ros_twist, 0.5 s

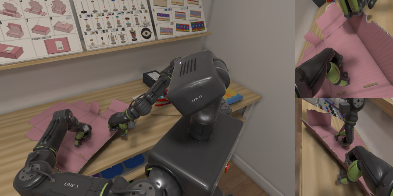R 425 -41 802, 13 7 -99, 89 44 15, 9, tips 16 17 107, 20 37 68, 6 44 74, -10 41 66, -21 39 60. L 545 60 744, -2 19 -98, -22 96 19, 8, tips 15 -17 107, 20 -37 68, 6 -44 74, -10 -40 66, -22 -39 60. Base. Camera -79 387 1466, 49 -66 -57, -79 -61 2

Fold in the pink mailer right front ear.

right_twist: {linear: {x: -0.040, y: -0.171, z: 0.068}, angular: {x: 0.00, y: -0.01, z: 0.11}}
right_gripper: {position: 0.009}
right_thumb: {thumb_x: 0.000, thumb_y: 0.000, thumb_z: 0.000}
right_index: {index_x: 0.000, index_y: 0.000, index_z: 0.000}
right_middle: {middle_x: 0.000, middle_y: 0.000, middle_z: 0.000}
right_ring: {ring_x: 0.000, ring_y: 0.000, ring_z: 0.000}
right_little: {little_x: 0.000, little_y: 0.000, little_z: 0.000}
left_twist: {linear: {x: 0.031, y: -0.059, z: 0.093}, angular: {x: -0.26, y: -0.04, z: 0.10}}
left_gripper: {position: 0.008}
left_thumb: {thumb_x: 0.000, thumb_y: 0.000, thumb_z: 0.000}
left_index: {index_x: 0.000, index_y: 0.000, index_z: 0.000}
left_middle: {middle_x: 0.000, middle_y: 0.000, middle_z: 0.000}
left_ring: {ring_x: 0.000, ring_y: 0.000, ring_z: 0.000}
left_little: {little_x: 0.000, little_y: 0.000, little_z: 0.000}
cmd_vel: {linear: {x: 0.000, y: 0.000}, angular: {z: 0.000}}
